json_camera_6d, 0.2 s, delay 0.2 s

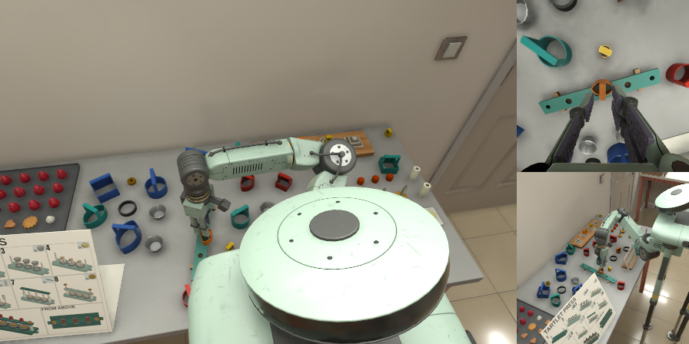R -157 152 1007, -1 65 76, -29 72 -63, 30. Base. Camera 969, 1 -65 -76
{"arm": {"position": [-0.157, 0.152, 1.007], "rotation": [0.956, 0.228, -0.183, -0.293, 0.723, -0.625], "gripper": 0.030}, "base": [0.000, 0.000, 0.000]}

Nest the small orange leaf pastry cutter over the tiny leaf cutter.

{"arm": {"position": [-0.157, 0.160, 1.018], "rotation": [0.959, 0.223, -0.177, -0.284, 0.725, -0.628], "gripper": 0.022}, "base": [0.000, 0.000, 0.000]}
